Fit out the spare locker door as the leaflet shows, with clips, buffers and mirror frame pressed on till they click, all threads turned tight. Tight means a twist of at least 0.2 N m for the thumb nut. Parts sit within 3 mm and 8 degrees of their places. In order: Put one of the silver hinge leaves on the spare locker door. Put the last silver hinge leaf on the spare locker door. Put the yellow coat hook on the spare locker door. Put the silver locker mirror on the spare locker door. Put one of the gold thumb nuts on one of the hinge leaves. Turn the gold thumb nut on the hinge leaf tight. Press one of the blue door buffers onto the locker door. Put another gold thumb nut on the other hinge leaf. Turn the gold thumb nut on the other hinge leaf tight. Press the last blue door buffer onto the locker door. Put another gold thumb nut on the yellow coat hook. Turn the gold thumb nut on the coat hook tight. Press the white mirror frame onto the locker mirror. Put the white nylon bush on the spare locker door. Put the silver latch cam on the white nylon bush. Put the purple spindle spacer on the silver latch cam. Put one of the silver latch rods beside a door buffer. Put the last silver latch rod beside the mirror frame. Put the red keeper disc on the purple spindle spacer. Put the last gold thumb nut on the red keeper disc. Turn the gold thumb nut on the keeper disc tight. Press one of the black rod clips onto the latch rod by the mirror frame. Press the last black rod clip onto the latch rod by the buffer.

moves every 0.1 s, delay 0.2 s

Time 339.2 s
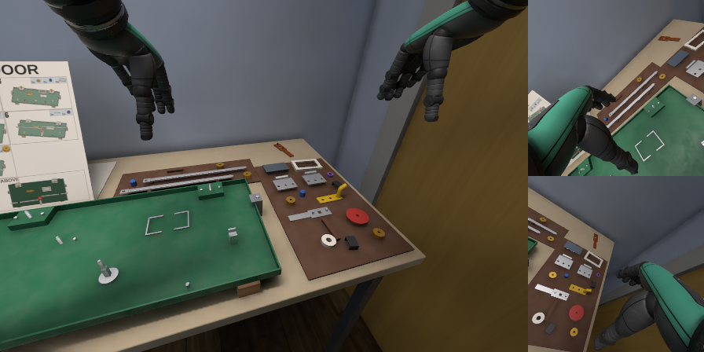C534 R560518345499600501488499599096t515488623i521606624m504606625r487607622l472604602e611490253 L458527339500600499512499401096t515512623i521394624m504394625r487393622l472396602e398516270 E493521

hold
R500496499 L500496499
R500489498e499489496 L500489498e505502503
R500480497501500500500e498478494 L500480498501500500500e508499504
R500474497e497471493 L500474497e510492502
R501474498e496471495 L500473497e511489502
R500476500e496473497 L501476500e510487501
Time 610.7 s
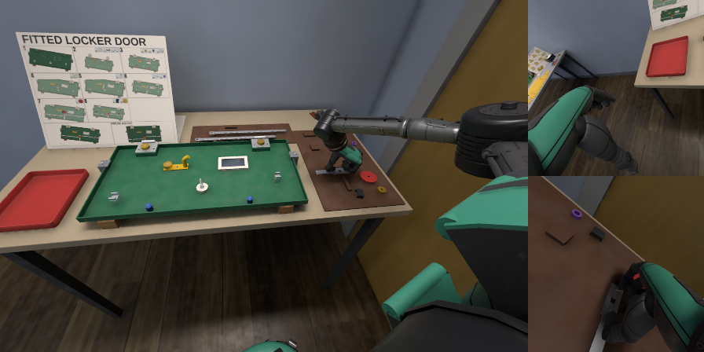C545 R571619390500600500599500513025t517519606i517574607m506544568r490541561l479540555e589538321 L369556261500600500576500435096t515512623i521394624m504394625r487393622l472396602e396520160 E470540

R500486500t500505499i500495500m501500498r500501498l500501498
R500485499t500506499i501494499m501500497r500501498
R500490500t500507498i501493498r500501498l500501498
R500496500t500508498m500500498r500501498
Rt501506499i501495499m500501498r500501498l500500498
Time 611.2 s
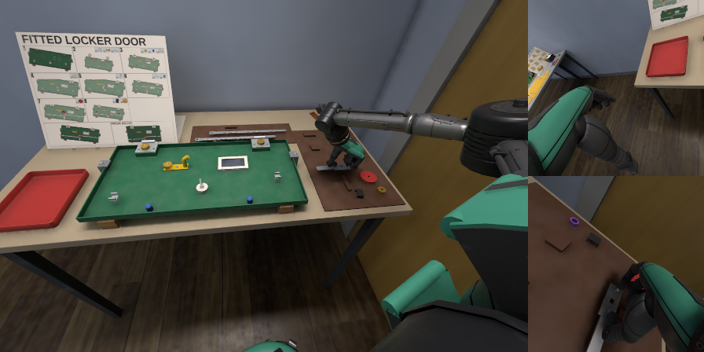C545 R571613390500600500599500513021t516522606i517571607m507544566r490542559l478541553e591536320 L369556261500600500576500435096t515512623i521394624m504394625r487393622l472396602e396520160 E470540

Rt500497501i500500501m499499509r500498508l501498507
Rt500499502i500497502
Rt500501501i500497502
Ri501496500
Rt501505500i501495500
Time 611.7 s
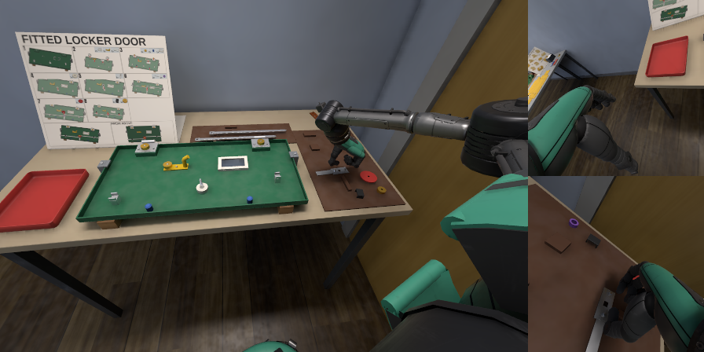C545 R571613390500600500599500513013t517526607i518565608m506543573r490540565l479539559e591536319 L369556261500600500576500435096t515512623i521394624m504394625r487393622l472396602e396520160 E470540

Ri500495500
Rt500504500i500495500
Rt500503500i500495500
Rt500503500i501495500
Rt500503500i501495500
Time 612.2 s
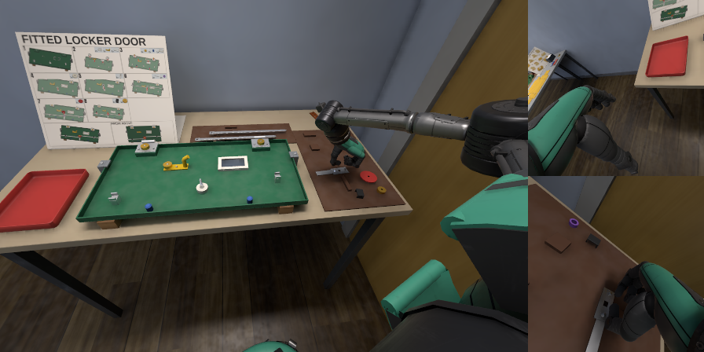C545 R571613390500600500599500513003t517532607i518558608m506543574r490541566l479539560e591536319 L369556261500600500576500435096t515512623i521394624m504394625r487393622l472396602e396520160 E470540

Rt500503500i501495500
Rt500503500
Rt500504500
Ri500499499
Rt500505499
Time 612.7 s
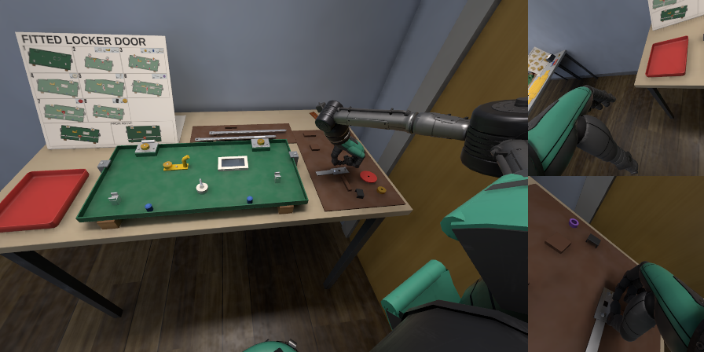C545 R571613390500600500599500513000t517537607i520552608m506543574r490541566l479539560e591536319 L369556261500600500576500435096t515512623i521394624m504394625r487393622l472396602e396520160 E470540

Rt500500499i500499499
Rt500502498i500497498m500500499r500500499l500500499
Rm500500498r500500498l500500498
Rt500500502i499501504r500500498
Rt501488512i497516515
Rt499470518i494538518m500500501r500500501
Rt498460514i496546510m500500502l500500501
Rt498467505i499532501r500500502l500500502
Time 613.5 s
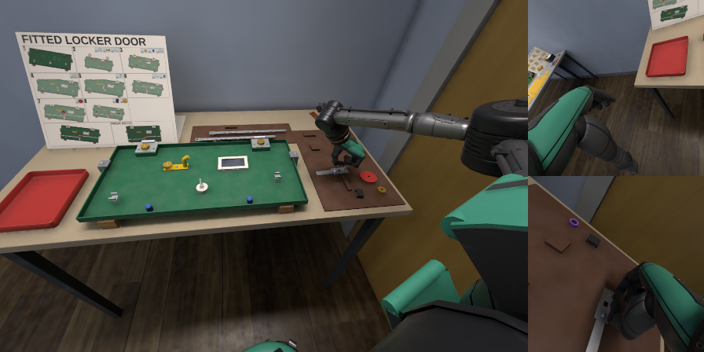C545 R571613390500600500599500513000t517536611i518556615m506543572r490540564l479539558e591536320 L369556261500600500576500435096t515512623i521394624m504394625r487393622l472396602e396520160 E470540

Rt500480499i502514497
Rt500490498i502506498
Rt499494499
Ri500505498
hold
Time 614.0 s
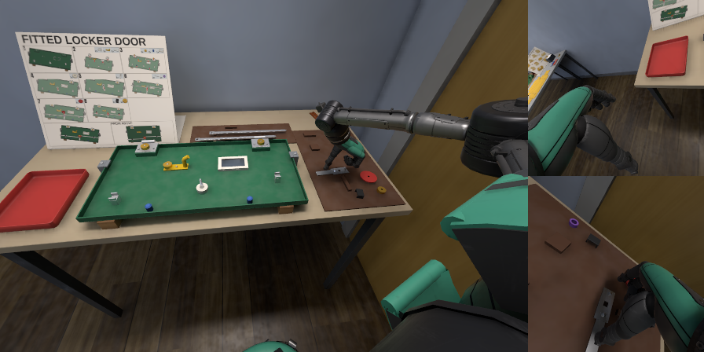C545 R571613390500600500599500513065t516491624i515600625m506543574r490540566l478539560e591536320 L369556261500600500576500435096t515512623i521394624m504394625r487393622l472396602e396520160 E470540

Rt500504501i499500500
R500500500500496500500t500511501i499495500
R500500501500491500500t500515501i500490500
R500500500501492500500t500513500i500490499
Rt500512500i500490500
Rt500503500i500498500
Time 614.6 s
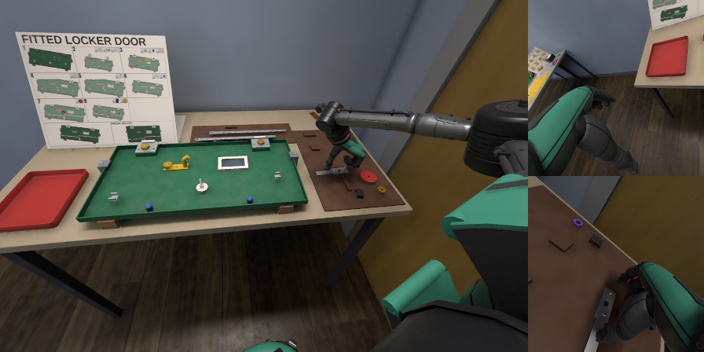C545 R571613390500600500598500520055t515499624i515594626m506543574r490540566l478539560e592536319 L369556261500600500576500435096t515512623i521394624m504394625r487393622l472396602e396520160 E470540

Rt500507500i500493500m500500499r500500499l501500499
Rt500503500i500497500m500500501r500499500l501500500
R500500500t500504500i500496500m500500501r500499500
Rt500504500i500496500m500501500r500500499
Rt500501500i500498500r500501500
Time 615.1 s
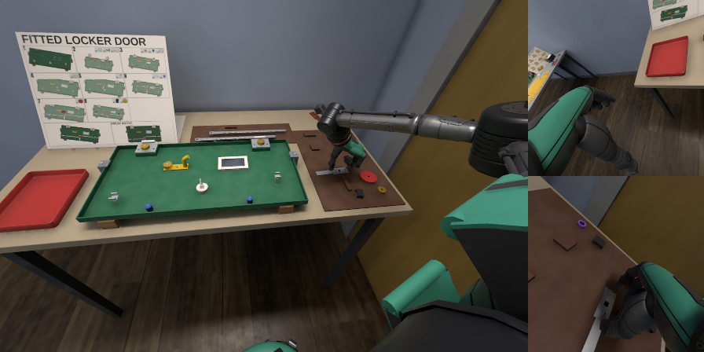C545 R571613390500600501597500523037t515511624i515583625m506543574r490540566l479539559e593536318 L369556261500600500576500435096t515512623i521394624m504394625r487393622l472396602e396520160 E470540

Rt500503500i500496500m500500499
Rt500499500i500501500m500500501r500500501
hold
hold
R500502501
R500504502499500500500
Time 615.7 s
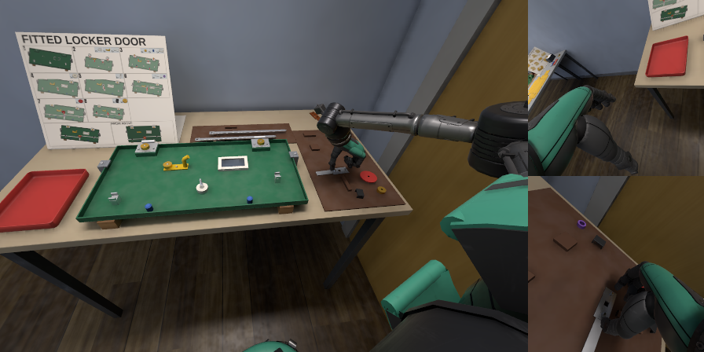C545 R571613390500600501597500523034t515513624i515581625m506544575r490540566l479539560e593536318 L369556261500600500576500435096t515512623i521394624m504394625r487393622l472396602e396520160 E470540

R500504502
R500503501
R501502500
hold
R500501500
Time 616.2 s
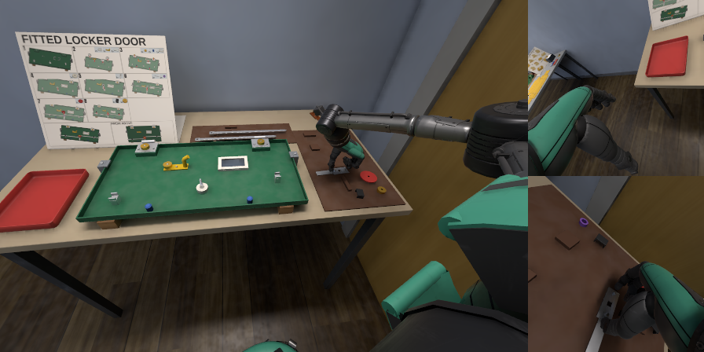C545 R571615391500600500597500523035t515513624i515581625m506544575r490540566l479539560e592537319 L369556261500600500576500435096t515512623i521394624m504394625r487393622l472396602e396520160 E470540

hold
hold
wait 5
Rt500505500i500495500
hold
Rt500505500i500495500
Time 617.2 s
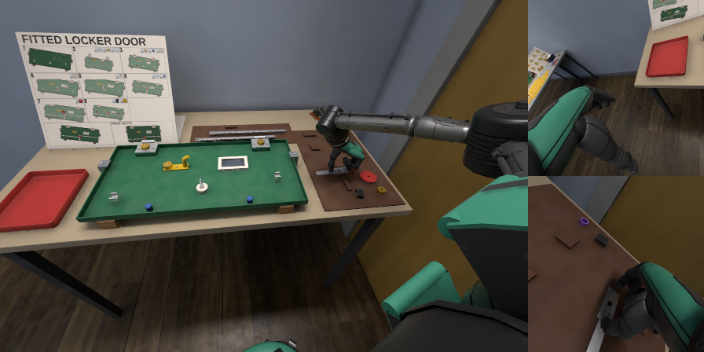C545 R571616391500600500597500523034t515513624i515581625m506544575r490540566l479539560e592537319 L369556261500600500576500435096t515512623i521394624m504394625r487393622l472396602e396520160 E470540

Rt500504500i500495500
Rt500499500i500495500
Rt500503500i500497500m500500499
Rt501510498i501491498m500500497r500500498l500500498
R500501499t501517497i502485497r500500497
Rt501518497i502484497m500500497r500500497l500500497
Rt501518496i502483496m500500497r500500497
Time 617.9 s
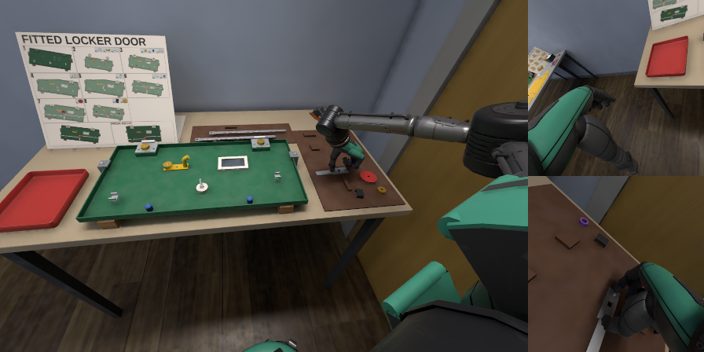C545 R571616391500600500597500523027t515517625i515574625m506544573r490540566l479539559e592537319 L369556261500600500576500435096t515512623i521394624m504394625r487393622l472396602e396520160 E470540

Rm500500497r500500497l501500498
R501501500m500500497r500500497l501501498
Rt500514497i501485497m500500497r500500497l500501498
R500499501t500506500i500495500m500500497r500500497l500500498
R500497500t500504500i500496500m500500497r500501498l500500498
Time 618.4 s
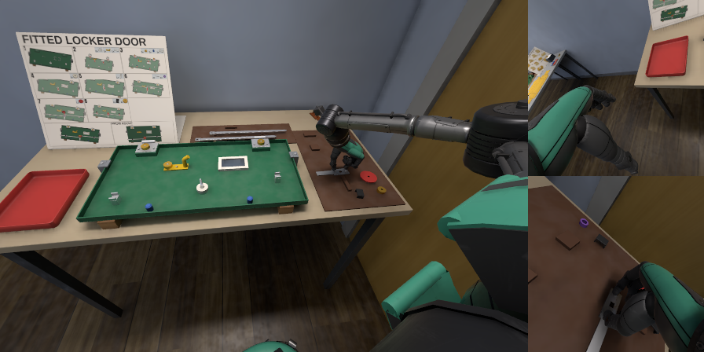C545 R571615391500600500597500523008t516530622i517562623m506544568r490540561l479540555e592537319 L369557261500600500576500435096t515512623i521394624m504394625r487393622l472396602e396520160 E470540

Rt499494503i498506503m500500508r500500507l500499506
Rt499496503i499505503
Rt499499502i499502502m500500507
Rt500504501i500497501
Rt500505500i500495500
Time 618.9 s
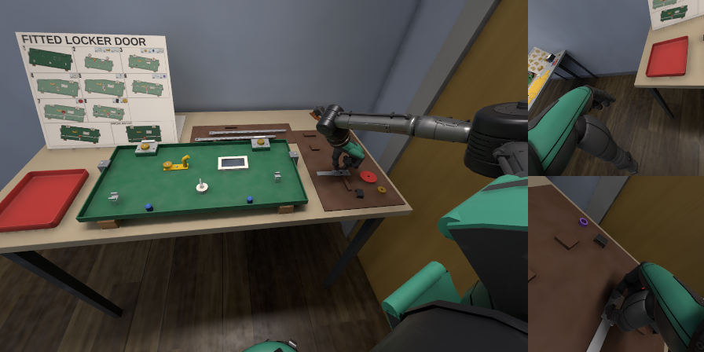C545 R571615391500600500597500523006t516532624i516562625m506543572r491540564l479539558e592537319 L369556261500600500576500435096t515512623i521394624m504394625r487393622l472396602e396520160 E470540

Rt499505500i500494500
Rt500505500i501494500
Rt500504500i501494500
R500499500t500493500i499507500
R500497500t500489500i499511499
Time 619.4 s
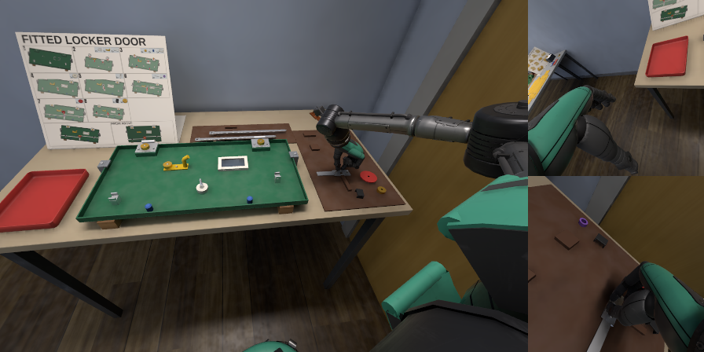C545 R571615391500600500597500523000t515538624i516556626m506543574r490540566l479539560e592537319 L369556261500600500576500435096t515512623i521394624m504394625r487393622l472396602e396520160 E470540

R500494500i499511499
R500492500
R499492499500496500500
R498495499500488500500
R498497498500482500500
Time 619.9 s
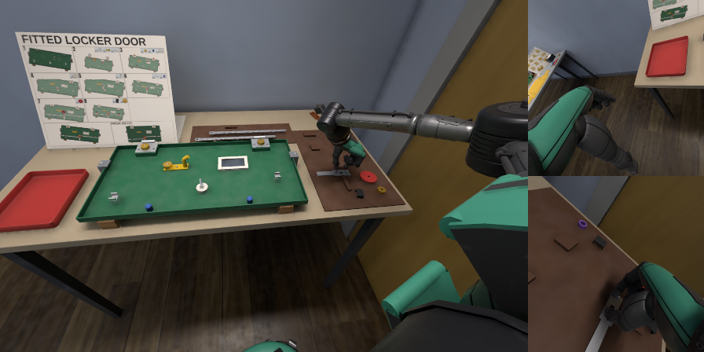C545 R571613391500600500597500523010t515529624i516565625m506544574r490540566l479539560e592536318 L369556261500600500576500435096t515512623i521394624m504394625r487393622l472396602e396520160 E470540

R498498498500481500500
R498498498500481500500
R498498498500481501500
R498498498500481501500
R498498499500481500500
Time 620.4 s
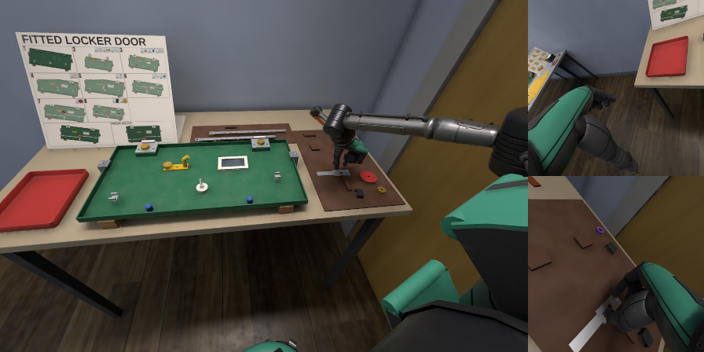C545 R570611390500600500586500550011t515529624i515565625m506544574r490540566l479539560e598535313 L369556261500600500576500435096t515512623i521394624m504394625r487393622l472396602e396520160 E470540

R498498499501481500500
R498498498501481501500
R498497498500481501500
R497497498500481500500
R497498498500481500500
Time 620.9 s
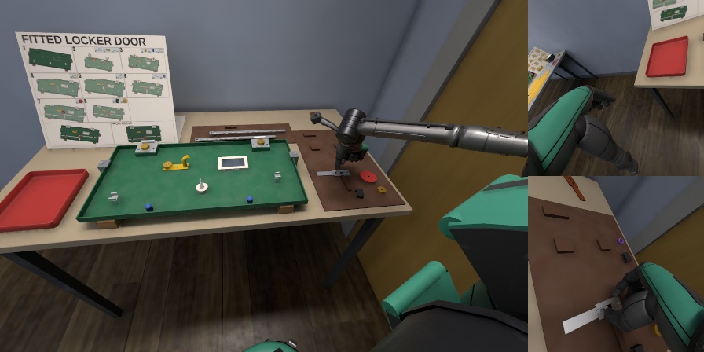C545 R569610389500600501563500578011t515529624i515565625m506544574r490540566l479539560e605534307 L369556261500600500576500435096t515512623i521394624m504394625r487393622l472396602e396520160 E470540

R498498498500481500500
R498498499500481501500
R498498499500481501500
R498498498500481500500
R498497498501481500500
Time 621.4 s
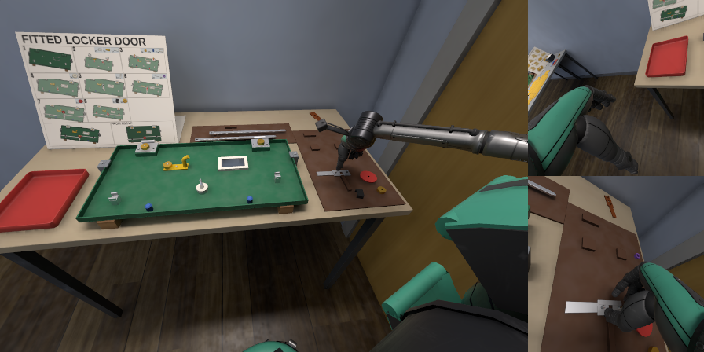C545 R567609388500600500531500595011t515529624i515565625m506544574r490540566l479539560e610533300 L369556261500600500576500435096t515512623i521394624m504394625r487393622l472396602e396520160 E470540

R498497498501481501500
R498497498500481501500
R499498499500485500500
R500499500500493500500
hold
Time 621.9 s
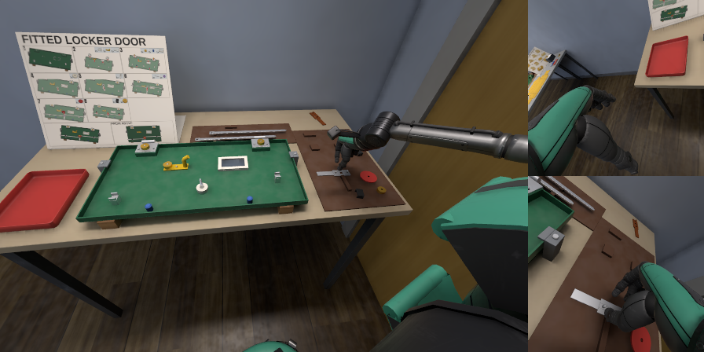C545 R566608387500600501496499600011t515529624i515565625m506544574r490540566l479539560e613531296 L369556261500600500576500435096t515512623i521394624m504394625r487393622l472396602e396520160 E470540

hold
hold
Rt500495501i499506502
Rt499483502i498519502
Rt499470501i499531500
Rt500467498i501531497
